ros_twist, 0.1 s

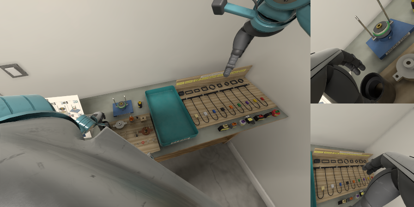R 458 22 577, 0 0 -100, 100 0 0, 96, tips 15 -12 123, 21 106 124, 4 106 125. L 197 524 89, 0 0 -100, -68 -74 0, 72, tips 15 -3 124, 24 -90 125, 7 -90 125. Base. Camera 75 41 782, 51 33 -79, 55 -84 0

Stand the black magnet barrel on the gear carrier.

right_twist: {linear: {x: 0.000, y: 0.000, z: 0.000}, angular: {x: 0.00, y: 0.00, z: 0.00}}
right_gripper: {position: 0.096}
right_thumb: {thumb_x: 0.000, thumb_y: 0.000, thumb_z: 0.000}
right_index: {index_x: 0.000, index_y: 0.000, index_z: 0.000}
right_middle: {middle_x: 0.000, middle_y: 0.000, middle_z: 0.000}
left_twist: {linear: {x: -0.003, y: -0.004, z: -0.078}, angular: {x: 0.00, y: 0.00, z: 0.00}}
left_gripper: {position: 0.073}
left_thumb: {thumb_x: 0.000, thumb_y: 0.000, thumb_z: 0.000}
left_index: {index_x: 0.000, index_y: 0.000, index_z: 0.000}
left_middle: {middle_x: 0.000, middle_y: 0.000, middle_z: 0.000}
cmd_vel: {linear: {x: 0.000, y: 0.000}, angular: {z: 0.00}}
